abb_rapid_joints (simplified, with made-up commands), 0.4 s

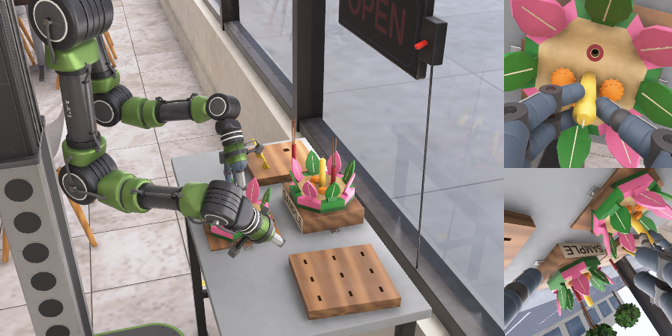R joints 40 -12 111 35 -76 -154, 419 -294 164, 26 74 -62, -68 59 42, 78, tips 0 -48 146, 12 47 147, -12 47 147. L joints -32 0 101 28 -76 129, 417 -42 116, 1 5 -100, 14 -99 -4, 7, tips 0 13 145, 12 -11 146, -12 -11 146. Torso joints 767. Base. Camera 159 -1406 986, 19 85 -50, 97 -24 -4
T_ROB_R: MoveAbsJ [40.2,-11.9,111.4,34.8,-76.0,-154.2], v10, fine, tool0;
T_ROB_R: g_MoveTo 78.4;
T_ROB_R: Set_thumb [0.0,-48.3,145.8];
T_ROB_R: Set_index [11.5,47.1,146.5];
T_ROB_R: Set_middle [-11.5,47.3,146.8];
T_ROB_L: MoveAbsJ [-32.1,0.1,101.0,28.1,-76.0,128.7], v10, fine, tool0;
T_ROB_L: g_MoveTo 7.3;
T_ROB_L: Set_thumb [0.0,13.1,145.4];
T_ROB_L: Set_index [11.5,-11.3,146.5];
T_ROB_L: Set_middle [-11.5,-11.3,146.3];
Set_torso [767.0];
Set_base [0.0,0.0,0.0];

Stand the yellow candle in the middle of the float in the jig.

T_ROB_R: g_MoveTo 79.3;
T_ROB_R: Set_thumb [0.0,-48.6,145.8];
T_ROB_R: Set_index [11.5,48.0,147.2];
T_ROB_R: Set_middle [-11.5,48.0,146.7];
T_ROB_L: MoveAbsJ [-32.1,0.1,100.7,28.1,-75.7,128.5], v10, fine, tool0;
T_ROB_L: g_MoveTo 0.0;
T_ROB_L: Set_thumb [0.0,5.1,142.4];
T_ROB_L: Set_index [11.5,-4.3,143.5];
T_ROB_L: Set_middle [-11.5,-5.3,144.2];
Set_base [0.0,0.1,0.0];
